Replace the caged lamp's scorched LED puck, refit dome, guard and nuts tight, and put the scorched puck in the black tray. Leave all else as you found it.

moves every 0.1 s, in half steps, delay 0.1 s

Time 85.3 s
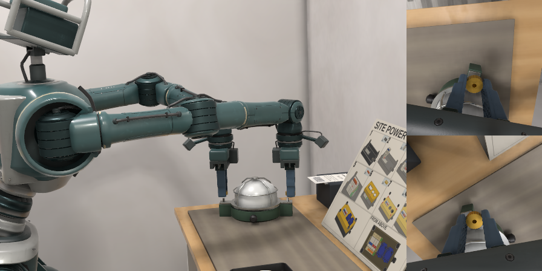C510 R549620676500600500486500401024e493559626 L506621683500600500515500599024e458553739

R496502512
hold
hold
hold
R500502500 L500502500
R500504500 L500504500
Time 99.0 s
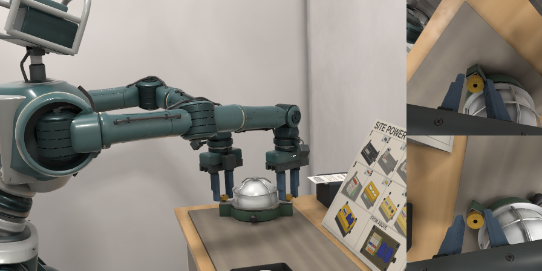C510 R548623678500600500428500430031e493560627 L506624683500600499572500570031e458556740

R500498500500378500500 L500500500500378500500
R502500499500378500500 L500500500498378501500e502496496
R500502500500378500500 L500500500498378501500
R500500500500378500500 L501500502500378500500e499488498
R500500500500396500484 L500500500500396500484
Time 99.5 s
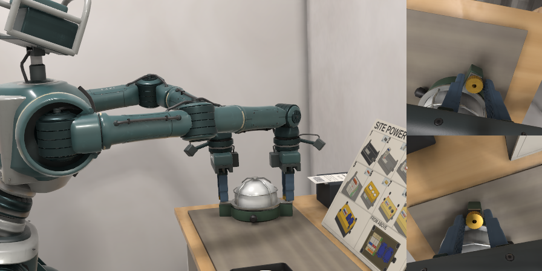C510 R548623678500600500541500409031e493561627 L506624683500600500459500591031e458554739

R500500500500478500500 L500500500500478500500
R500502500500568500500 L500500500500568500500
R502500499500614500500e501490497 L500500500500612500500e499506503
R500502500500620500500 L500500500500620500500
R500502500500622500500 L500500500502622499500
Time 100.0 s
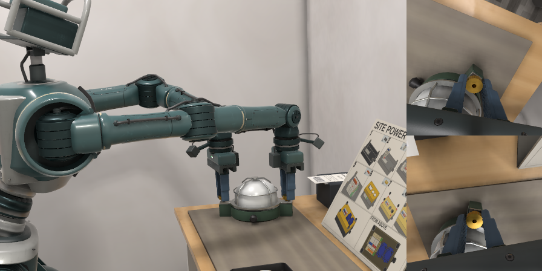C510 R548623678500600500506500400024e493560627 L506624683500600500494500600024e458555739

R500500500500622500500 L500500500502622499500e502506499
R500502500500622500500 L500500500502622499500
R501502502500606500510 L499500498502606499510
R501500502500522500506 L499500498502524499507e502498496
R498500501498432501500 L500500500500432500500
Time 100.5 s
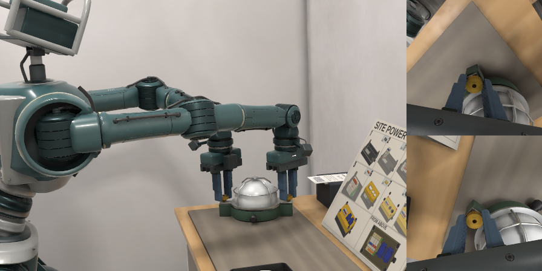C510 R549623678500600500423500436030e493560627 L505624683500600500577500564034e458556740

R498500501500388500500 L501500502500386500500e501490497
R498500501500380500500 L501502502498378501500
R502500499500378500500 L500500500498378501500e501490497
R502500499500378500500 L500500500498380501500
R501500502500378500500 L500500500500378500500
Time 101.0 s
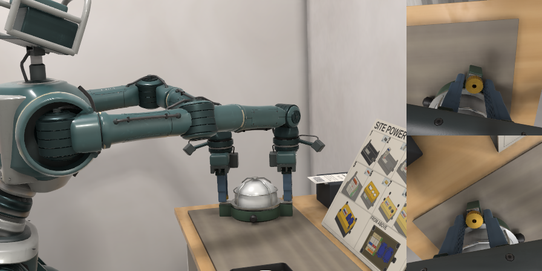C510 R548623678500600500509500400030e493560628 L506624683500600500491500600031e458554739

R500500500500394500484 L500500500500394500483e501494497
R500500500500476500500 L500500500500478500500
R501500497500568500500 L500498500500568500500
R502500499500614500500 L500500500500612500500e499506503
R500500500500612500500 L500500500502612499500
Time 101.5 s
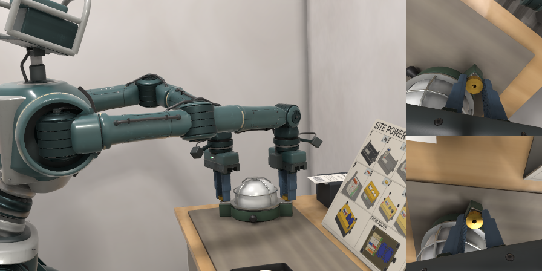C510 R548623678500600500528500404025e493561628 L506624683500600500472500596025e458555739

R500500500500572500500 L500500500502572499500
L499500498500528500500
R500500500500504500500
hold
hold
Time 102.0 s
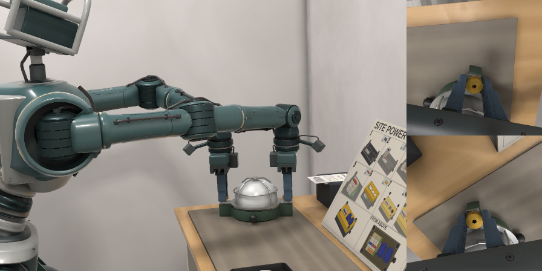C510 R548623678500600500485500401025e493560627 L506624683500600500515500599025e458556740

R500500500500550500500 L501500497500550500500e501496497
R500500500500600500500 L501500497502598499500
R501500502500620500500 L499500498502620499500
R501500502500604500510 L500500500502606499510
R500500500499522498506 L500500500502524499506e502498496
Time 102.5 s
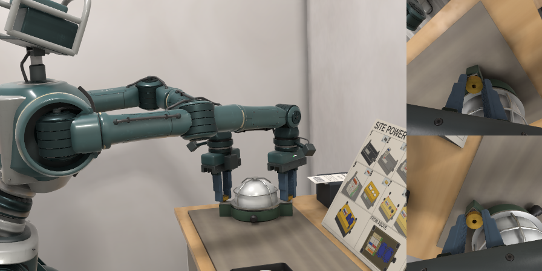C510 R548623678500600500419500441025e493560627 L505624683500600499580500559034e458557740

R500500500499432498500 L501500502500432500500
R500500500500386500500 L501498502500388500500e501490497
R500500500500380500500 L500500500498380501500
R500500500500378500500 L499500498498378501500e501490497
R500500500500378500500 L500500500498378501500
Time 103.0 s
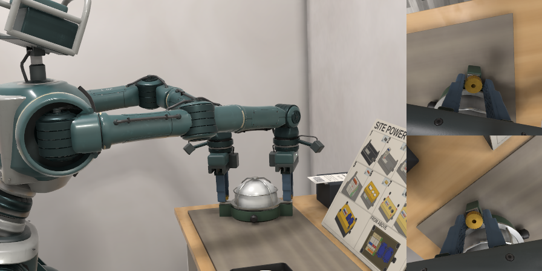C510 R548623678500600500509500400031e493561627 L506624683500600500491500600031e458555739

R500500500500378500500 L501498502500378500500
R500500500500396500484 L500500500500394500484e501494497
R500500500500478500500 L500500500500478500500
R501500497500568500500 L500500500500568500500
R502500499500612500500 L498500501500612500500e499504503
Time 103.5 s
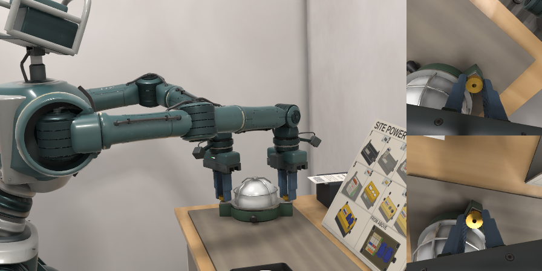C510 R548623678500600500528500404024e493561627 L506624683500600500472500596025e458555739

R500500500500622500500 L498500501502622499500
R500502500500622500500 L498500501502622499500
R500502500500622500500 L498500501503622501500e500504500
R500502500500620500500e499492503 L498500501503622501500e501496497
R500500500500604500510 L498500501503604501510
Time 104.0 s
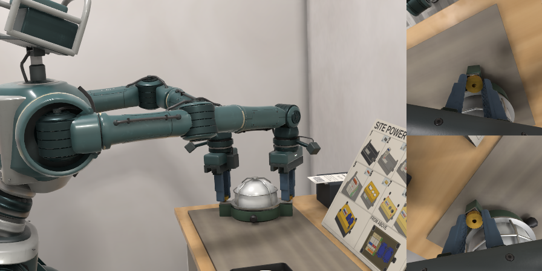C510 R548623678500600500434500425024e493560627 L506624683500600499566501575025e458556740

R501500502500524500507 L498500501502522499506
R501500502500432500500 L500500500500432500500
R498502501500386500500 L500500500500388500500
R500502500499378498500 L500500500500380500500e501492497
R500500500500380500500 L500500500500380500500
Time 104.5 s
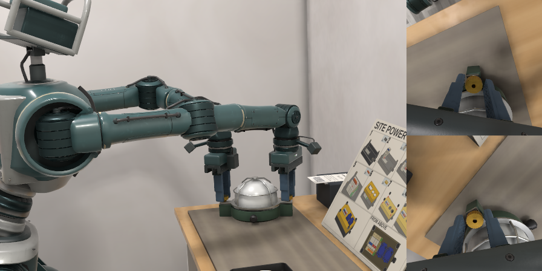C510 R548623678500600500487500401031e493560627 L506624683500600500513500599031e458555740

R500498500500378500500 L502500499498378501500e499490498
R500500500500380500500 L500500500498378501500
R500500500500396500484 L500500500500394500484
R500500500500478500500 L499500498500478500500e498496501
R500500500500566500500 L500500500500568500500
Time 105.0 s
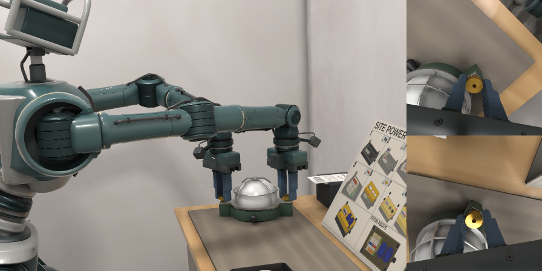C510 R548623678500600500548500412024e493560627 L506624683500600500452500588024e458554739

R502500499500612500500 L500500500500612500500
R502500499500622500500 L500500500500622500500e499508503
R500500500500624500500 L500500500502624499500
R500500500500622500500 L500500500502620499500e500500500
R501500502500622500500 L500500500502622499500
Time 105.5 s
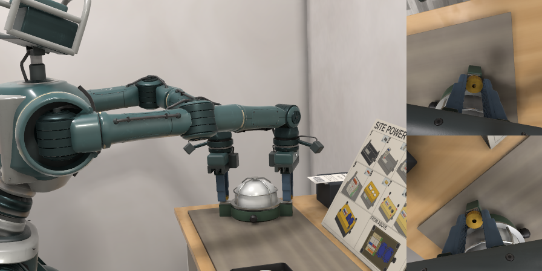C510 R548623678500600500452500413024e493560627 L506624683500600499548500588024e458556740

R501500502500604500510 L499500498502606499510
R501500502500522500507 L499500498502522499507
R500500500500434500500 L500500500501434502500e503494493
R498500501500388500500 L501500502500388500500
R500500500499378498500 L500500500500378500500e501492497
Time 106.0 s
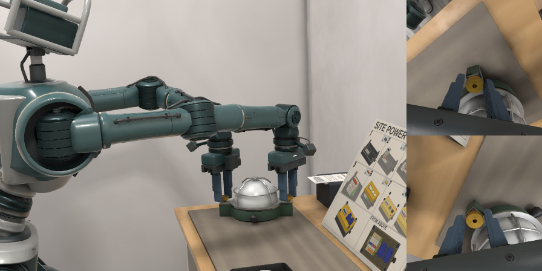C510 R548623678500600500464500407031e493560627 L506624683500600500535500594031e458556740

R500500500499378498500 L500500500498378501500
R500500500500378500500 L500500500498378501500e501490497
R500500500500378500500 L500500500500380500500
R500500500500396500484 L500500500500396500484
R500502500500478500500 L500500500499478498500
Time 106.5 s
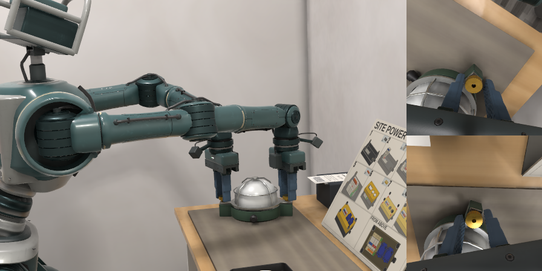C510 R548623678500600500557500418030e493561627 L506624683500600500443500582028e458554739

R500502500500568500500 L500500500500568500500e498502504
R502502499500614500500 L498500501500612500500
R502502499500622500500 L500500500502622499500
R502502499500622500500 L500500500502622499500e502506499
R502502499500620500500 L500500500503620501500
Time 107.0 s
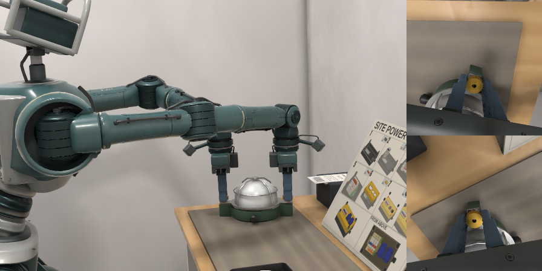C510 R548623678500600500462500408024e493560627 L506624683500600499538500593024e458556740

R502502499500622500500 L500500500503622501500e502502496
R500502500500606500510 L500500500503606501510
R501502502500522500507 L499500498500522500507
R500500500500432500500 L499500498500432500500e501492497
R500498500500388500500 L501500502500388500500
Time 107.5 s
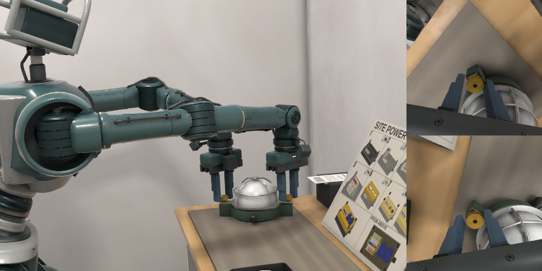C510 R548623678500600500445500417031e493560627 L506624683500600500555500584031e458556740

R500498500500380500500 L500500500500380500500
R500500500500378500500 L500500500500378500500e498496501
R500500500500378500500 L500500500498380501500
R500500500500378500500 L500500500498378501500e501490497
R501502502500396500484 L500500500500394500484
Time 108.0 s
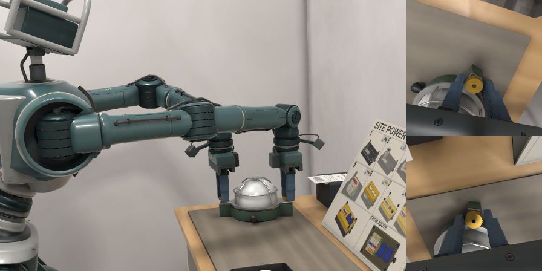C510 R548623678500600500541500409031e493561627 L505624683500600500459500591031e458555739

R500500500500478500500 L500500500500478500500
R500500500500568500500 L500500500500568500500e498502504
R499500498500612500500 L500500500500612500500
R500500500500620500500 L500500500502622499500
R500500500500622500500 L500500500502622499500e499508503
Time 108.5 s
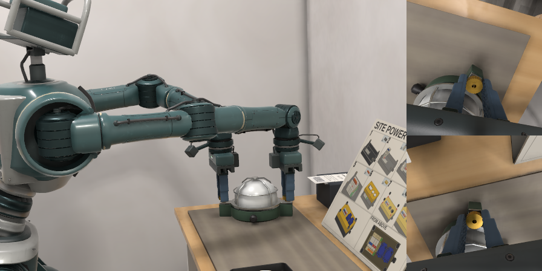C510 R548623678500600500495500400024e493561627 L506624683500600500505500600024e458556740

R498500501500622500500 L500500500502622499500
R498500501500622500500 L501500497502622499500e502502496
R499500503500606500510e499492506 L501500497502606499510e501498497
R501500502500524500507 L500500500502524499507
R501500502500432500500 L501502502500432500500
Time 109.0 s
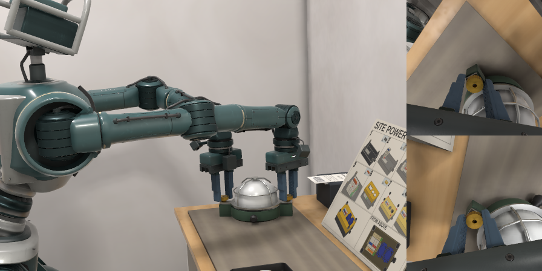C510 R548623678500600500428500430031e493559627 L505624683500600500572500570031e458556740

R499502498500388500500 L500502500500388500500e501496497
R499500498500388500500 L500500500500388500500
R502498499500428500500 L500498500500428500500
hold
R498500501500496500500
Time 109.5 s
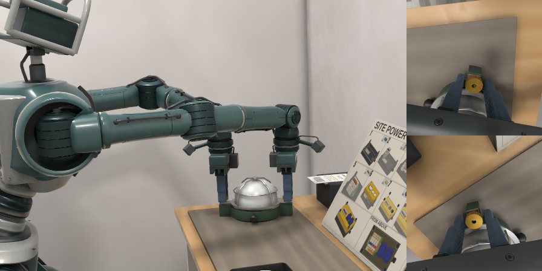C510 R548623678500600500485500401031e493560627 L506624683500600500515500599031e458556739

hold
hold
R502500499500450500500 L500500500498450501500e498492501
R502500499500400500500 L500500500497400499500
R500500500500380500500 L500500500499380498500
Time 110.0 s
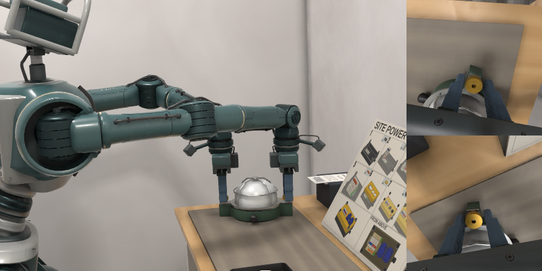C510 R548623678500600500520500402031e493560627 L506624683500600499480501598031e458555739

R500500500500396500483 L500500500500394500484e501494497
R500502500500478500500 L500500500500476500500
R500502500500568500500 L500500500500568500500
R502500499499614498500 L498500501501614502500e500502500
R502500499499622498500 L498500501503622501500
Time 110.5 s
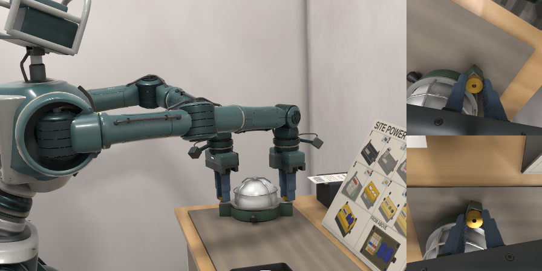C510 R548623678500600500506500400024e493560627 L506624683500600500494500600025e458555739

R502500499500620500500 L500500500502622499500
R502500499500622500500 L500500500502622499500e502506499
R502500499500622500500 L500500500503620501500
R502500499500606500510 L500500500503606501510
R503500501500522500506 L499500498500522500506e500500500
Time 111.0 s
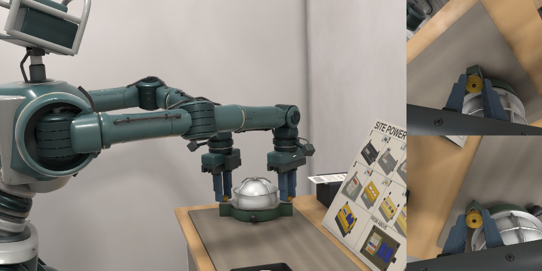C510 R548623678500600500421501439030e493560626 L506624683500600500579501562031e458557740

R500500500498432501500 L500500500500432500500
R498502501498386501500 L501500502500388500500e501488497
R498500501500378500500 L500500500500378500500
R500500500502380499500 L500500500500378500500
R502500499500380500500 L500500500500380500500
